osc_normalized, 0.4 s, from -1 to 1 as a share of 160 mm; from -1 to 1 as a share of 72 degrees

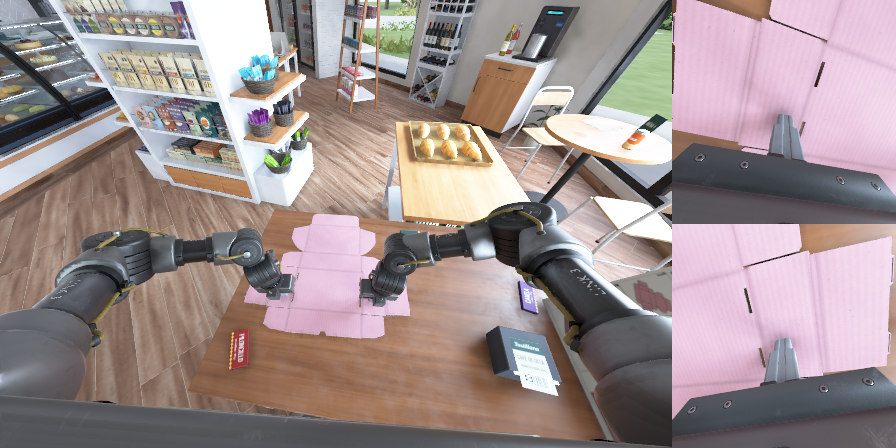R 463 -95 16, 18 9 -98, 2 -100 -9, 0. L 466 200 16, 18 -8 -98, 1 -100 8, 0. Base. Camera 128 5 734, 68 4 -73, 6 -100 0

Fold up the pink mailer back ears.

[0.146, -0.116, 0.471, -0.011, 0.058, -0.007, 0.27, 0.163, 0.138, 0.483, 0.014, 0.059, -0.013, 0.18, 0.000, 0.000, 0.000]
